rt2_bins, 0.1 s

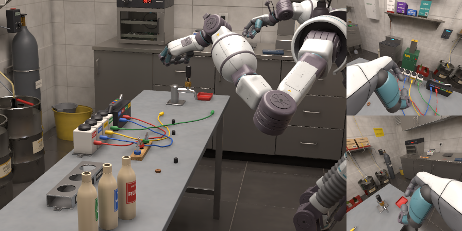R 601 -424 1185, 48 43 -76, 67 -74 0, 14, tips 24 34 133, 26 82 135, 9 54 92. L 602 416 1179, 47 -43 -77, -67 -74 1, 14, tips 24 -34 133, 26 -82 135, 9 -55 92. Base. Camera -360 2288 1586, 44 -85 -28, -89 -46 1

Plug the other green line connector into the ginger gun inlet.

0 128 128 128 128 128 128 225 128 128 128 128 128 128 128 128 128 128 128 128 128 128 128 226 128 128 128 128 128 128 128 128 128 130 116 128
